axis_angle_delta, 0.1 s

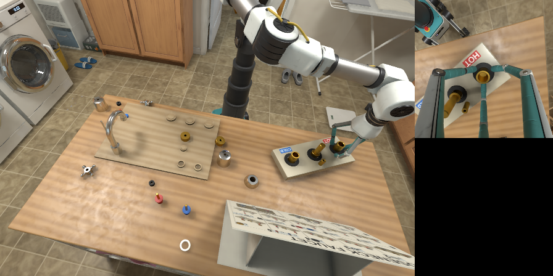R 620 123 48, -10 9 -99, 96 28 -7, 43, tips 0 -26 198, 23 13 198, -27 15 199. Base. Camera 864 -537 698, -54 23 -81, 32 95 5

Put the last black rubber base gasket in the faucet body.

position: -0.1 0.0 0.0; rotation: 0.30 0.95 -0.14 0.1; gripper: 2.8; thumb: 0.0 0.6 -0.1; index: -1.1 -0.5 -0.3; middle: 1.3 -0.7 -0.3
base: 0.0 0.0 0.0
